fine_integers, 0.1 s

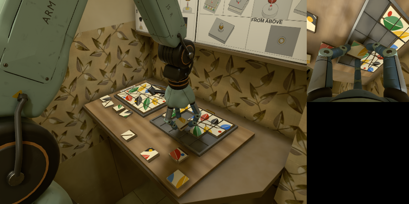R 433 -31 875, 12 3 -99, 94 -33 10, 45, tips 0 -28 147, 28 16 147, -27 15 146. Base. Camera -68 -288 1294, 70 50 -51, 54 -84 -9
43304,-3136,87539,25168,17935,1785,4488,0,-2841,14652,2769,1560,14662,-2721,1514,14645,0,0,0

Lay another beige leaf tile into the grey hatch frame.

44215,-8701,86944,24977,17811,2141,2997,0,-1582,14237,773,648,13958,-839,528,13935,-10,1,0
